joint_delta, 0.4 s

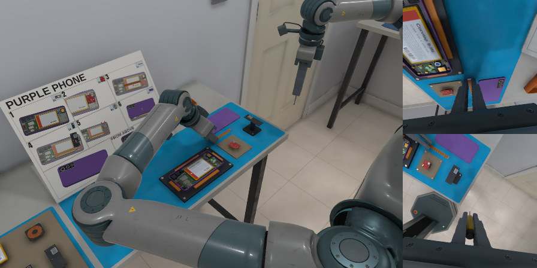R joints 122 57 -102 124 -67 93 -136, 462 -287 1000, 0 0 -100, 37 -93 0, 14. L joints 82 30 -80 102 -83 65 -23, 593 -23 867, -2 -57 -82, 100 -3 -1, 9. Torso joints 578. Base. Camera 83 537 1545, 53 -53 -66, -70 -71 0

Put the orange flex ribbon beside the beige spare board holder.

R500500500500500500500486 L505500503501504505503515 B500500500
